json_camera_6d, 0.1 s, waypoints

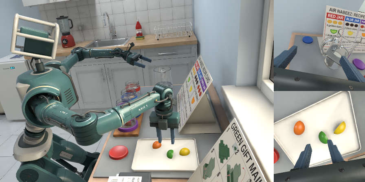R 120 199 911, 12 91 39, 94 2 -33, 41. L 64 -182 1471, 90 37 -24, -39 41 -83, 110. Base. Camera 637, -12 -91 -39
{"right": {"position": [0.120, 0.199, 0.911], "rotation": [0.304, -0.412, 0.859, 0.945, 0.015, -0.327], "gripper": 0.041}, "left": {"position": [0.064, -0.182, 1.471], "rotation": [0.213, -0.833, -0.510, -0.389, 0.407, -0.826], "gripper": 0.110}, "base": [0.000, 0.000, 0.000]}

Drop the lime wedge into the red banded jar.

{"right": {"position": [0.130, 0.214, 0.906], "rotation": [0.237, -0.412, 0.880, 0.964, -0.014, -0.266], "gripper": 0.041}, "left": {"position": [0.063, -0.182, 1.471], "rotation": [0.222, -0.829, -0.513, -0.389, 0.407, -0.826], "gripper": 0.110}, "base": [0.000, 0.000, 0.000]}
